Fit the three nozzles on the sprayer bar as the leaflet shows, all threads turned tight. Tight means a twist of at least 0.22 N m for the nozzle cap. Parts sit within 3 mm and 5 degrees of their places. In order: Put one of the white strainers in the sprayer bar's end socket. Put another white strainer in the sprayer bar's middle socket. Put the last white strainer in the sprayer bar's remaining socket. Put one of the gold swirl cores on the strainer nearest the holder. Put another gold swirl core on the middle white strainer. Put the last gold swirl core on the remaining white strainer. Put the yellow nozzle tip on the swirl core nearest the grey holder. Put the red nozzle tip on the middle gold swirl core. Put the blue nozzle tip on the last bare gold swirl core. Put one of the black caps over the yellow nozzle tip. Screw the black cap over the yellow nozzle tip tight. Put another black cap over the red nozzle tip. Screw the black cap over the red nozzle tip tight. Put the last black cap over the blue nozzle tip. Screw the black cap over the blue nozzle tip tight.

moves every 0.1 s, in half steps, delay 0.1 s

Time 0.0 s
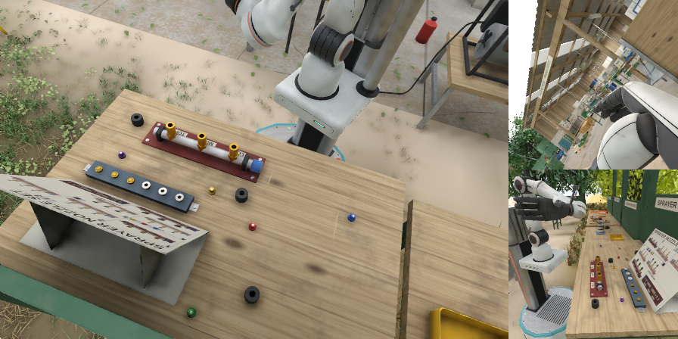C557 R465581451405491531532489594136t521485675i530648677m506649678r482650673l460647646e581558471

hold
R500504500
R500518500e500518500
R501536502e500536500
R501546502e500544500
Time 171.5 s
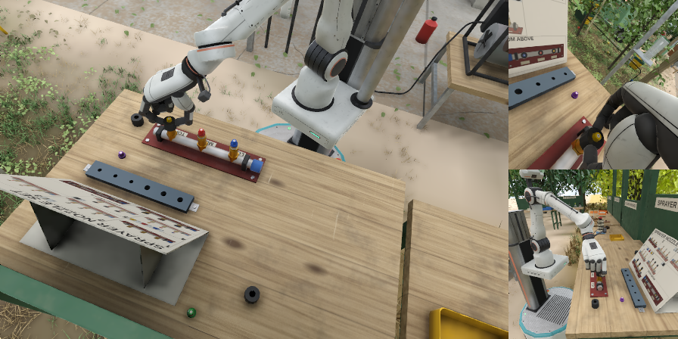C557 R454675395501600499400501507014t524541654i525590656m509563589r486560580l469560572e565574459

R501500502502526499500
R501500502502526499500
R503500501502524499500
R501500502502524499500
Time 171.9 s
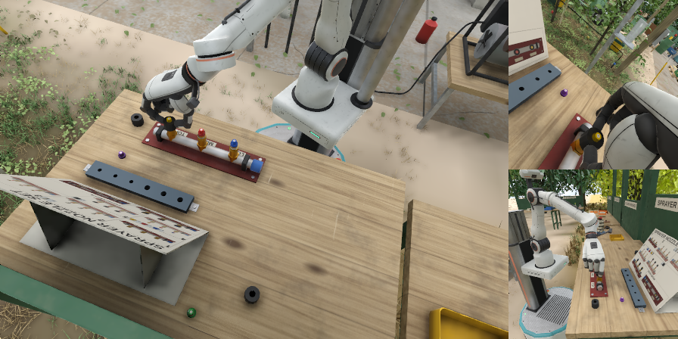C557 R455675395501600499404501528014t524541654i525590656m509563589r486560580l469560572e562575455

R501500502500526500500
R501498502500526500500
R501500502501524497500
R501500502501524497500
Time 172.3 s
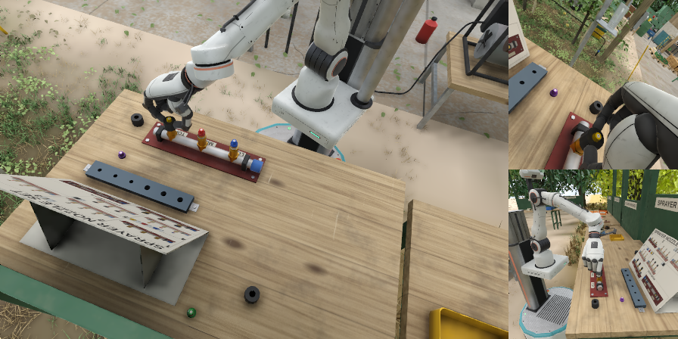C557 R455675395500600500411500546014t524541654i525590656m509563589r486560580l469560572e559577452

R503498503500526500500
R503500503500526500500
R501500502500526500500
R503498501499526498500
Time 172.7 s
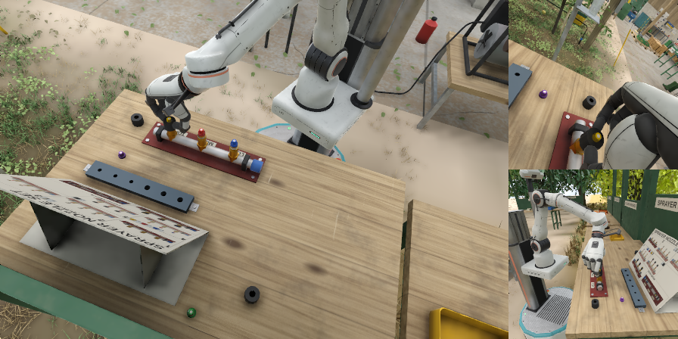C557 R455675395500600500420500560014t523541654i525590656m509563589r486560580l469560572e556578448

R503500503499526498500
R503500503501526497500
R503498503502526499500
R503500503500526500500
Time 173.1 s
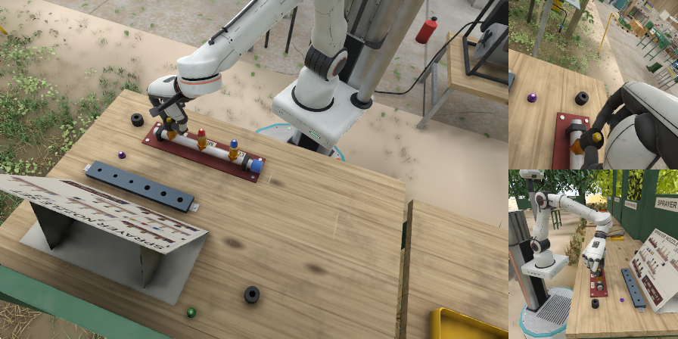C557 R455675395501600500435500576014t523541654i525590656m509563589r486560580l469560572e552581444

R503500503500526500500
R503500503499528498500
R503498503499526498500
R503500503500520500500
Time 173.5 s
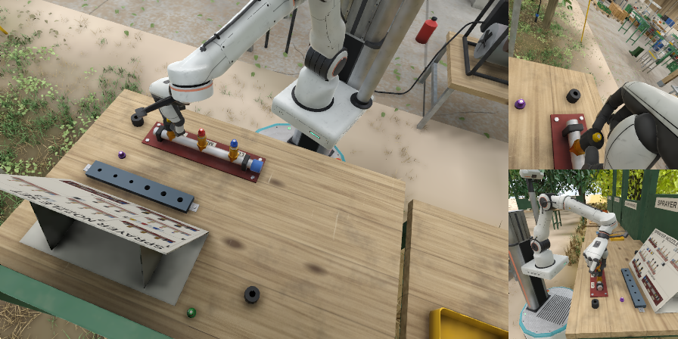C557 R455675395500600500450500587014t521541654i525590656m509563589r486560580l469560572e548584440

R503500503500516500500
R503500503499514498500
R503500503499514498500t507514495m500501500r499501499
R503498503500512500500
